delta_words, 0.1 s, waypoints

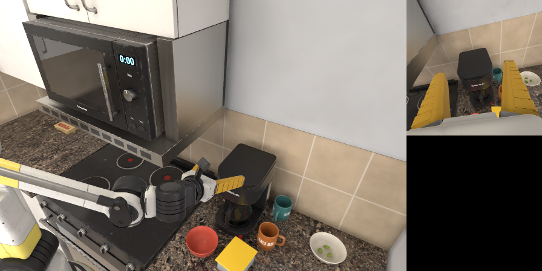R 61 562 626, 52 34 78, 83 0 -55, 111. Camera 1015, 0 56 83, 100 0 0

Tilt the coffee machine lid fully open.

R down 14 tipaway 0
